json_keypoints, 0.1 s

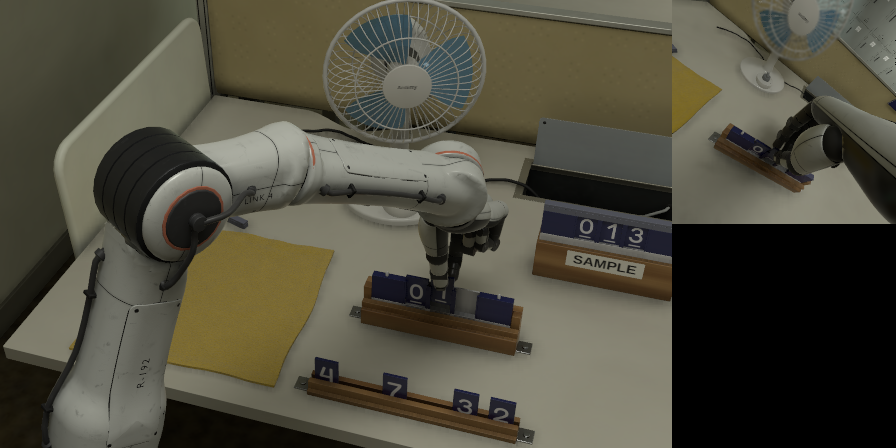R 668 -67 114, 1 1 -100, 96 30 1, 0, tips 22 56 177, 33 78 178, 9 77 178, -14 60 80, -31 60 72. Base. Camera -326 -580 1046, 65 46 -60, 57 -82 -1
{"arm": {"points": [666.9, -67.5, 233.5, 658.3, -69.5, 113.5, 677.4, -63.6, 113.6], "thumb": [21.5, 56.0, 176.8], "index": [33.4, 77.6, 177.9], "middle": [9.2, 76.6, 178.5], "ring": [-14.4, 60.1, 79.9], "little": [-31.4, 59.7, 72.4]}, "base": [0.0, 0.0, 0.000]}

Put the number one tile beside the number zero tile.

{"arm": {"points": [666.7, -67.7, 227.9, 658.0, -69.8, 107.8, 677.4, -63.8, 108.1], "thumb": [21.5, 64.0, 174.3], "index": [32.9, 74.1, 176.4], "middle": [8.7, 72.1, 176.4], "ring": [-14.3, 61.1, 78.9], "little": [-30.8, 59.7, 72.3]}}
